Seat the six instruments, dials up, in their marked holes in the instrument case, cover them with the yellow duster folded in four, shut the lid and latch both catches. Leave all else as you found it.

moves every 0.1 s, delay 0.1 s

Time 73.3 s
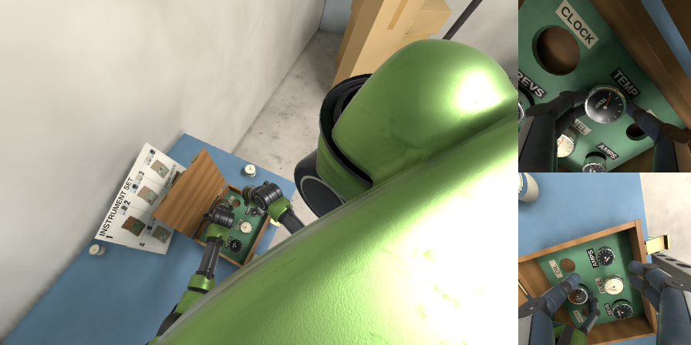C563 R498716321500600500578500438068t500457646i512542647m488542647e565644243 L466738313500600500474500597047t500534645i512470646m488471646e458656215 E457562

R497497525499493498500t500486500i500514500m500513500 Lt500499500i500501500m500500501
R495495542498489496500 Lt500501500i500499500m500499500
R494494553498486494500 Lt500502500i500497500m500497500
R494494560498484494500 Lt500503500i500496500m500496500
R495496563497482494500 Lt500507500i500490500m500490500
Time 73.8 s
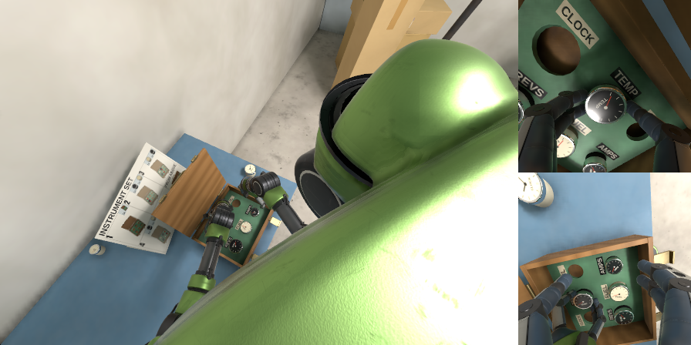C563 R497714334505600498585495448094t500444646i512555647m488555647e550652254 L467739313500600500474500597052t500537645i512468646m488468646e458656216 E457562

R497500563497482496500 Lt500514500i500481500m500483500
R499504562498481498500 Lt500510501i500479500m500481500
R498509560500481501500 L500495499i500482499m500483499
R495514559501481504500 L500489498i500488499m500488499
R492518558502481506500 L501478499i500499500m500498500
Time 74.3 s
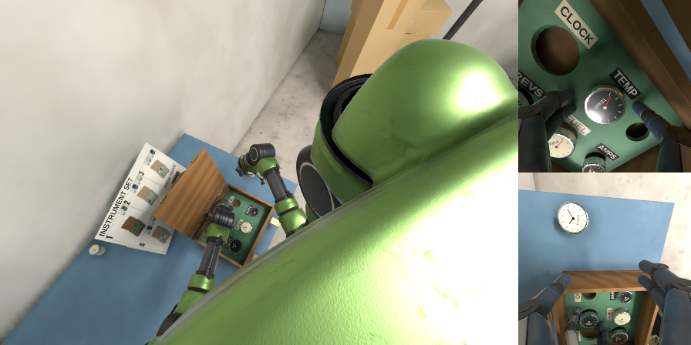C563 R496716360509600497596490472095t500443646i512556647m488555647e537656278 L467738313500600500474500597085t500549646i512446646m488448646e458656214 E457562

R491521555502482507500 L501469499i500506501m500504501
R493528544501486507500 L500457499m500506501
R496534531501490506500 L500451499
R498534516 L500453498i500503500m500503500
R499528506 L500461498
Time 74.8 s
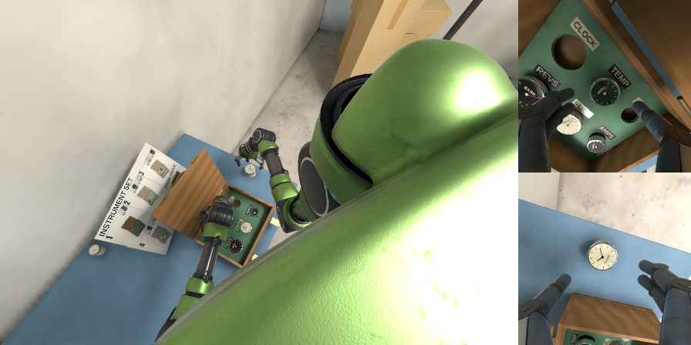C563 R492726378501600499600499492095t500443646i512556647m488555647e532655295 L467725313500600500474500597082t500549646i512450647m488450647e458656211 E457562

R500518500 L500474498
R500509499
hold
hold
hold
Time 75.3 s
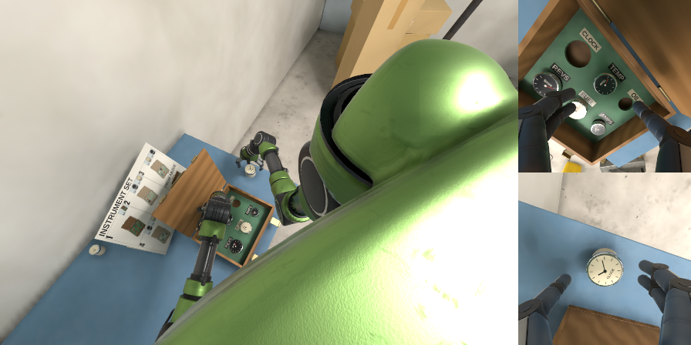C563 R492734380500600500600500494095t500443646i512556647m488555647e531654299 L467715313500600500474500597081t500549646i512451647m488452647e458656210 E457562

hold
hold
hold
R499498498
R499498497
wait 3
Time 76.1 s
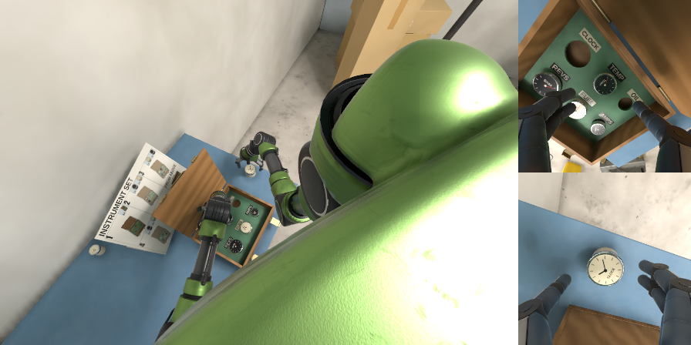C563 R492734380500600500600500494095t500443646i512556647m488555647e531654298 L467715313500600500474500597081t500549646i512451647m488452647e458656210 E457562

R500504498t500504500i500496500m500497500
R501509497t500505500i500495500
R501514497i500495500m500496500
R501517497t500505500i500495500m500496500
R500515498t500505500i500495500m500496500
R500512498t500505500i500495500m500496500
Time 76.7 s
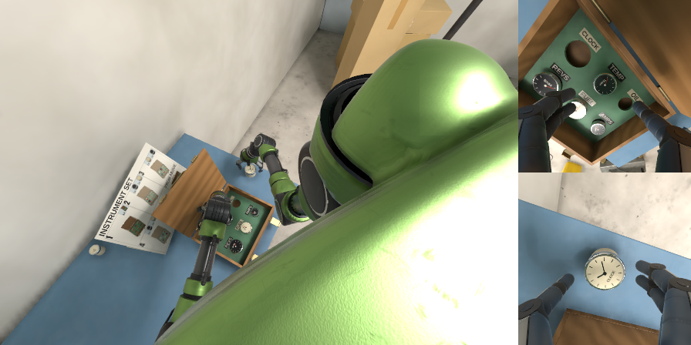C563 R492739379500600500600500494085t500449646i512550647m488551647e531654299 L467715313500600500474500597081t500549646i512451647m488452647e458656210 E457562

Rt500505500i500495500m500496500
Rt500505500i500495500m500496500
Rt500505500i500495500m500496500
Rt500505500i500495500m500496500
Rt500505500i500495500m500496500
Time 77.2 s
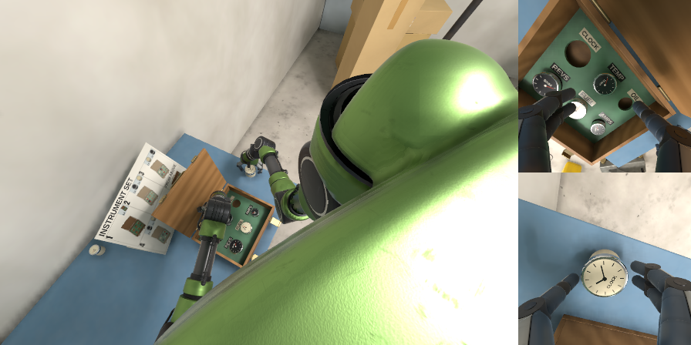C563 R492741379500600500600500494071t500456646i512543647m488545647e531654300 L467715313500600500474500597081t500549646i512451647m488452647e458656210 E457562

Rt500505500i500495500m500495500
Rt500505500i500495500
Rt500505500i500495500m500495500
Rt500501500i500495500m500495500
Rt500499500i500499500m500495500
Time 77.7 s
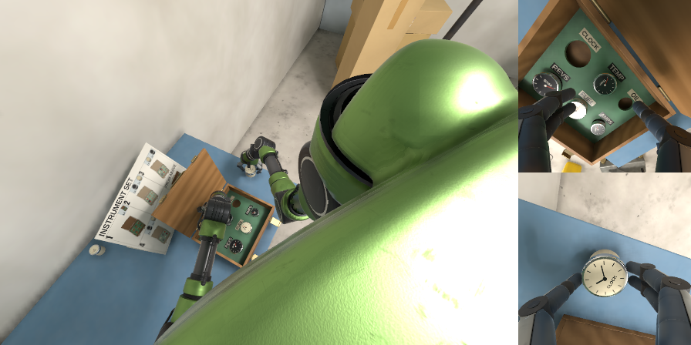C563 R492741379500600500600500494060t500462646i512537647m488540647e531654300 L467715313500600500474500597081t500549646i512451647m488452647e458656210 E457562

Rt500499500m500495500
Rm500495500
Rm500495500
Rt500501500m500499500
Rt500513498i500491499m500492498
Rt500523494i500483497m500484496
Rt500529491i500478495m500479494
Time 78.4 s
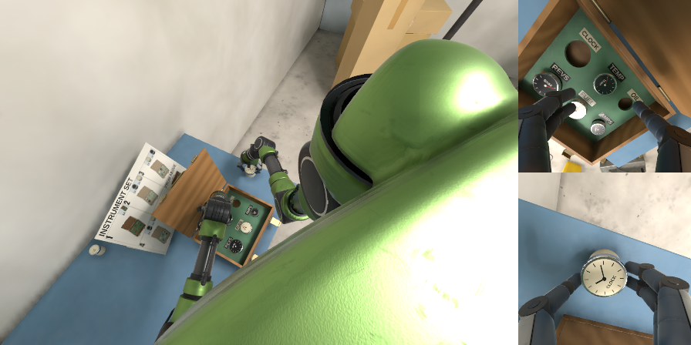C563 R492741379500600500600500494055t500463645i512536647m488534647e531654300 L467715313500600500474500597081t500549646i512451647m488452647e458656210 E457562

R500499499t500527492
Rt500527492i500476494m500477494
Rt500526493
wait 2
R500491499 L492497488501494500500
R500480498 L484495476502488500500
R500460497500499500500 L473492461503481500500
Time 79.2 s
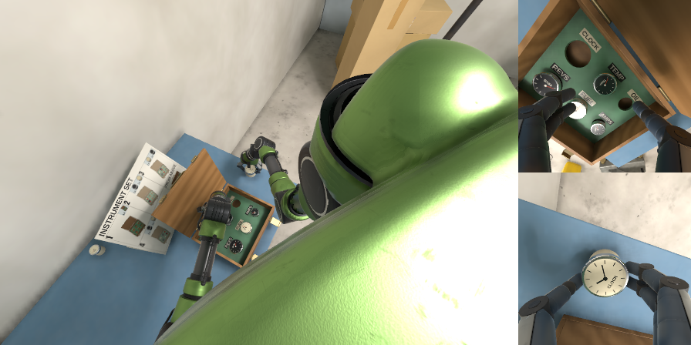C563 R492741379500600500600500494053t500465645i512536646m488534647e531654300 L466715312500600500473500596081t500549646i512451647m488452647e458656210 E457562

R499444492 L466490451504476501500
R496438479500498500500 L461488445505473501500
R492440465500497500500 L460488443505471502500
R489447453499496500500 L459488444505470502500
R486452446499495500500 L460489444504470502500
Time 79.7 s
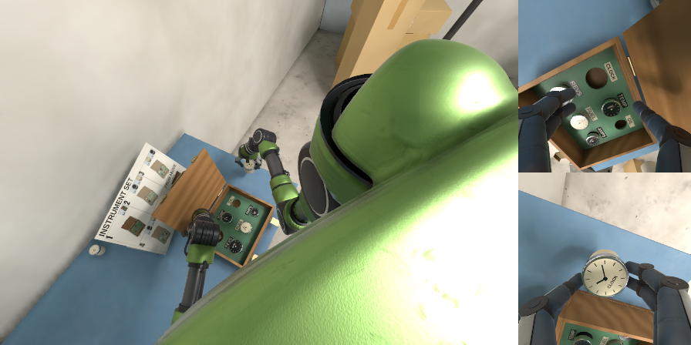C563 R491721374500600500600500496053t500465645i512536646m488534647e533656290 L453711294499600506443495582081t500549646i512451647m488452647e455656190 E457562

R483459441499495500500 L459489444504470503500
R480465438499495500500 L460488444504471503500
R477475436499495501500 L460488444504471504500
R475484434499495501500 L460488444503471504500
R473495432499495500500 L460489444503470505500
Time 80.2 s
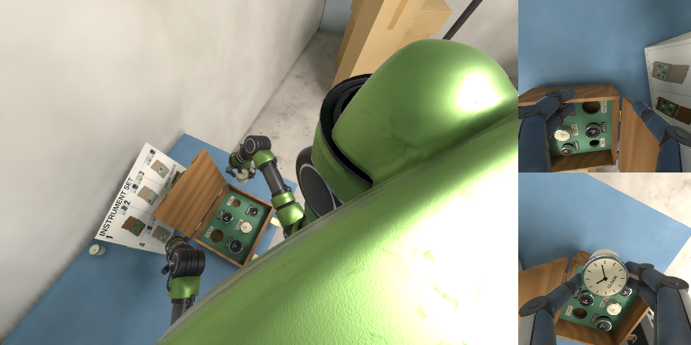C563 R483704348500600500600500504053t500465645i512536646m488534647e541656271 L434706269492599511413488548081t500549646i512451647m488452647e459649167 E457562

R472503432500495500500 L460489444502470505500
R472510433500495499500 L461489444502470505500
R471514434500496500500 L460488445502471505500
R469516435500496500500 L460488445502471505500
R468517436500496501500 L461489447501471505500
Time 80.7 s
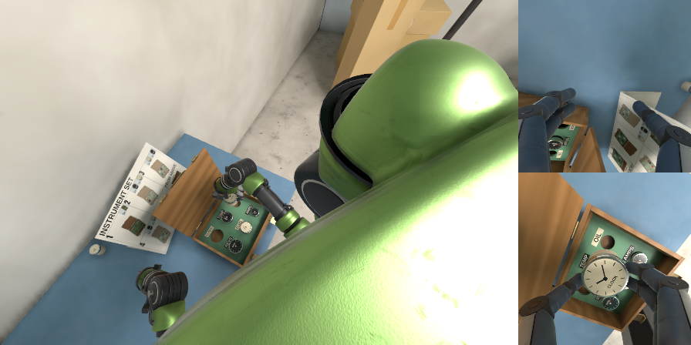C563 R472706324501600500600499510053t500465645i512536646m488533647e551654265 L419702249483598509402482511081t500549646i512451647m488452647e468644159 E457562

R467518437 L466491453500474505500
R467521440499497501500 L473493462500479504500
R471527449499497501500 L483495476500487503500
R477532460 L491498488
R485531475
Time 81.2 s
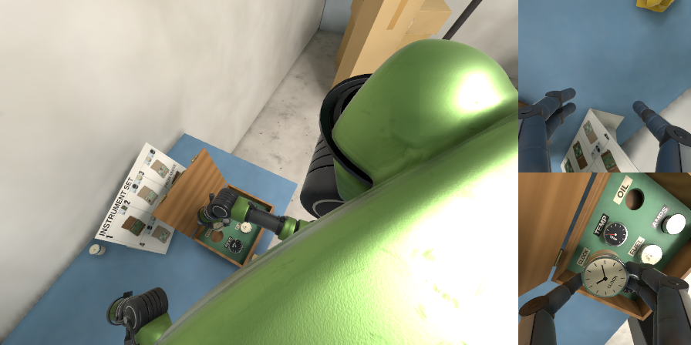C563 R459714299501600500599499514053t500465645i512536646m488533647e557654272 L406698231475597504405477478081t500549646i512451647m488452647e485642161 E457562

R492527488
R497518496
R500510499500500501500
hold
R501501500
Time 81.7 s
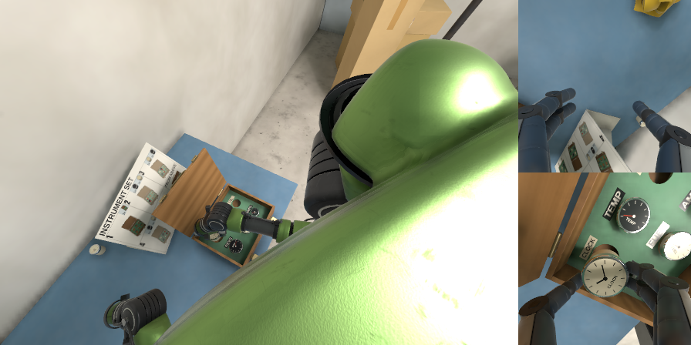C563 R456724292500600500599500515053t500465645i512536646m488534647e556654275 L405698230474597503406476476081t500549646i512451647m488452647e486642162 E457562

hold
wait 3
R501500501
hold
R501500501
hold
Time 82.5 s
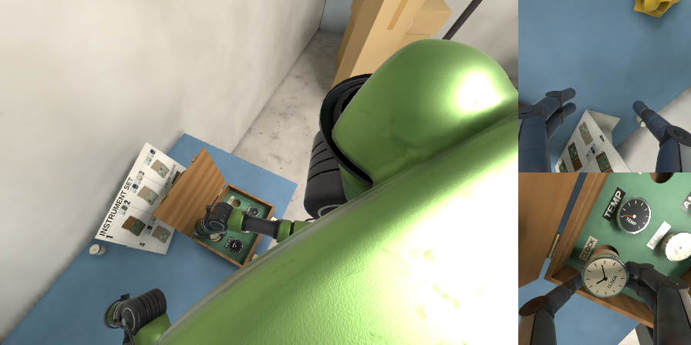C563 R456724292500600500599500515053t500465645i512536646m488534647e556654275 L405698230474597503406476476081t500549646i512451647m488452647e486642162 E457562

hold
R501506501
R501513502
R501518502
R501519501
R500517500
